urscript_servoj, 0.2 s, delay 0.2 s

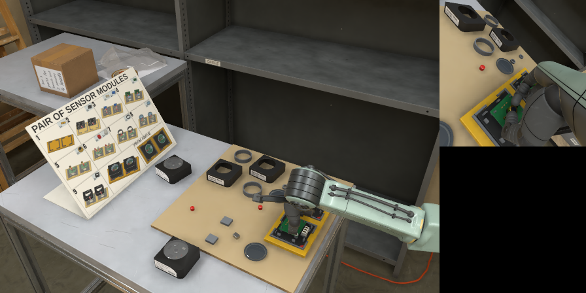R joints -7 5 101 -38 -103 81, 521 -73 41, 0 0 -100, 10 -100 0, 5, tips 22 39 128, 24 70 131, 8 54 77, -14 52 68. Torso joints 832. Base. Camera 416 696 829, 30 -76 -58, -94 -34 -3
servoj([-0.1138, 0.0893, 1.7582, -0.6651, -1.8012, 1.4112])
rq_move(245)
set_thumb([0.022, 0.039, 0.128])
set_index([0.024, 0.070, 0.131])
set_middle([0.008, 0.054, 0.077])
set_ring([-0.014, 0.052, 0.068])
set_torso([0.832])
set_base([0.000, 0.000, 0.0000])

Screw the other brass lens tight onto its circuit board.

servoj([-0.0121, -0.0728, 1.9395, -0.4765, -1.4258, 0.8199])
rq_move(228)
set_thumb([0.022, 0.034, 0.129])
set_index([0.023, 0.078, 0.130])
set_middle([0.008, 0.053, 0.084])
set_ring([-0.014, 0.049, 0.076])
set_base([0.000, 0.000, -0.0001])
